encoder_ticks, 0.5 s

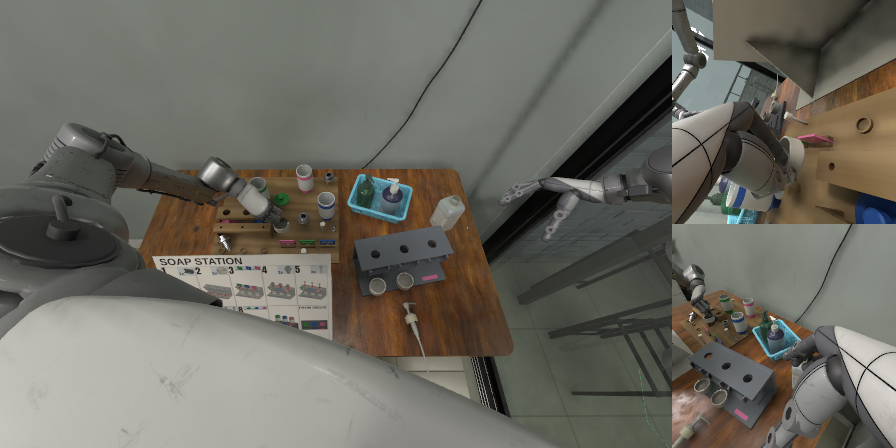R joints 41 53 -37 84 105 -72 -11, 618 -262 300, -47 33 -82, 67 73 -10, 104, tips 9 -10 133, 25 112 135, 6 113 135, -11 113 131. L joints 39 62 -100 60 -4 60 2, 497 391 89, 32 -36 -88, 44 88 -20, 0, tips 17 -43 133, 18 -54 134, 7 -47 73, -11 -43 64. Torso joints 913. Base. Head 22 58. Camera 120 26 847, 49 20 -85, 37 -93 0
2520,2655,1623,3007,3247,1230,1919,104,9,-10,133,25,112,135,6,113,135,-11,113,131,2497,2753,909,2729,2006,2734,2068,0,17,-43,133,18,-54,134,7,-47,73,-11,-43,64,913,0,0,2048,2297,2709

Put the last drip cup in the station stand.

2521,2655,1622,3006,3246,1230,1920,104,9,-10,133,25,112,135,7,113,135,-11,113,131,2576,2820,917,2915,1996,2598,2163,0,20,-74,117,25,-24,116,7,-48,68,-11,-45,60,912,0,0,2048,2296,2709
